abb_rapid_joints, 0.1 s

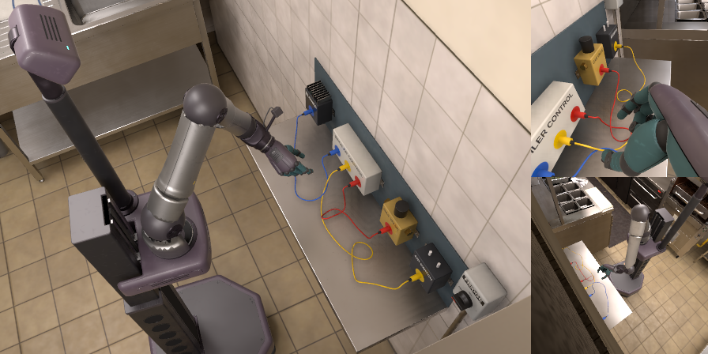R joints -24 36 20 116 98 -65 22, 501 150 226, 66 8 -75, 11 -99 -1, 30, tips 15 16 124, 15 78 125, 6 43 74, -10 40 66, -21 39 59. Torso joints 831. Base. Camera 240 -713 1541, 8 54 -84, 96 -27 -9
MoveAbsJ [-24.2,35.8,19.9,116.1,97.8,-64.6,21.5], vmax, fine, tool0;
g_MoveTo 29.8;
Set_thumb [14.9,15.7,124.3];
Set_index [14.8,77.6,125.3];
Set_middle [6.1,43.4,74.4];
Set_ring [-9.7,40.2,65.6];
Set_little [-21.4,39.2,59.2];
Set_torso [831.2];
Set_base [0.0,0.0,0.0];

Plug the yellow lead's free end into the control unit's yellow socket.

MoveAbsJ [-24.3,34.6,20.2,117.1,98.6,-64.9,21.3], vmax, fine, tool0;
g_MoveTo 29.6;
Set_thumb [15.0,16.2,124.4];
Set_index [14.7,77.3,125.3];
Set_middle [6.2,43.8,74.0];
Set_ring [-9.8,40.1,65.6];
Set_little [-20.9,39.5,58.3];
Set_base [0.1,0.0,0.0];
